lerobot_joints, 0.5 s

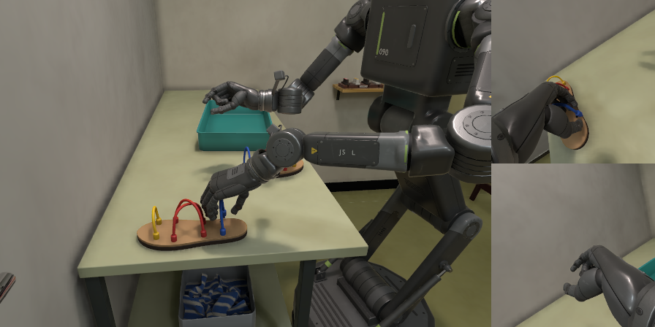R joints 30 24 -57 108 -50 -85 131, 542 -136 219, 92 13 -36, 30 -83 47, 15, tips 15 25 125, 15 68 125, 6 43 74, -10 40 66, -22 39 59. L joints 51 36 -68 81 48 -38 33, 575 128 50, 6 -23 -97, -94 30 -13, 28, tips 16 -25 124, 21 -68 125, 4 -68 125, -12 -69 122, -28 -70 109. Torso joints 376. Base. Camera 722 735 454, -28 -86 -42, -95 31 1
{"right_j1.pos": 29.9, "right_j2.pos": 23.7, "right_j3.pos": -57.2, "right_j4.pos": 108.1, "right_j5.pos": -49.9, "right_j6.pos": -84.7, "right_j7.pos": 130.7, "right_grip.pos": 16, "right_thumb_x.pos": 15.2, "right_thumb_y.pos": 25.2, "right_thumb_z.pos": 124.6, "right_index_x.pos": 15.1, "right_index_y.pos": 68.0, "right_index_z.pos": 125.2, "right_middle_x.pos": 5.9, "right_middle_y.pos": 43.4, "right_middle_z.pos": 73.8, "right_ring_x.pos": -9.6, "right_ring_y.pos": 40.3, "right_ring_z.pos": 66.0, "right_little_x.pos": -21.6, "right_little_y.pos": 39.3, "right_little_z.pos": 59.3, "left_j1.pos": 51.5, "left_j2.pos": 35.9, "left_j3.pos": -67.9, "left_j4.pos": 81.1, "left_j5.pos": 48.3, "left_j6.pos": -38.3, "left_j7.pos": 32.7, "left_grip.pos": 29, "left_thumb_x.pos": 15.6, "left_thumb_y.pos": -25.1, "left_thumb_z.pos": 124.4, "left_index_x.pos": 20.9, "left_index_y.pos": -67.7, "left_index_z.pos": 125.1, "left_middle_x.pos": 4.0, "left_middle_y.pos": -67.6, "left_middle_z.pos": 125.0, "left_ring_x.pos": -12.2, "left_ring_y.pos": -68.6, "left_ring_z.pos": 122.0, "left_little_x.pos": -27.9, "left_little_y.pos": -70.3, "left_little_z.pos": 109.4, "t1.pos": 376.2, "forward.pos": 0.0, "left.pos": 0.0, "turn_left.pos": 0.0}

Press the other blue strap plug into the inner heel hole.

{"right_j1.pos": 29.9, "right_j2.pos": 23.8, "right_j3.pos": -57.2, "right_j4.pos": 108.1, "right_j5.pos": -49.9, "right_j6.pos": -84.7, "right_j7.pos": 130.8, "right_grip.pos": 16, "right_thumb_x.pos": 15.4, "right_thumb_y.pos": 25.1, "right_thumb_z.pos": 124.6, "right_index_x.pos": 15.0, "right_index_y.pos": 67.7, "right_index_z.pos": 125.1, "right_middle_x.pos": 5.7, "right_middle_y.pos": 43.7, "right_middle_z.pos": 74.0, "right_ring_x.pos": -9.7, "right_ring_y.pos": 40.4, "right_ring_z.pos": 66.0, "right_little_x.pos": -21.2, "right_little_y.pos": 38.6, "right_little_z.pos": 58.4, "left_j1.pos": 51.0, "left_j2.pos": 35.6, "left_j3.pos": -67.8, "left_j4.pos": 80.9, "left_j5.pos": 47.6, "left_j6.pos": -38.0, "left_j7.pos": 33.2, "left_grip.pos": 18, "left_thumb_x.pos": 14.6, "left_thumb_y.pos": -30.1, "left_thumb_z.pos": 124.4, "left_index_x.pos": 20.9, "left_index_y.pos": -63.7, "left_index_z.pos": 125.1, "left_middle_x.pos": 4.0, "left_middle_y.pos": -62.6, "left_middle_z.pos": 125.0, "left_ring_x.pos": -12.2, "left_ring_y.pos": -62.6, "left_ring_z.pos": 122.0, "left_little_x.pos": -27.9, "left_little_y.pos": -64.2, "left_little_z.pos": 109.4, "t1.pos": 376.3, "forward.pos": 0.0, "left.pos": 0.0, "turn_left.pos": 0.0}
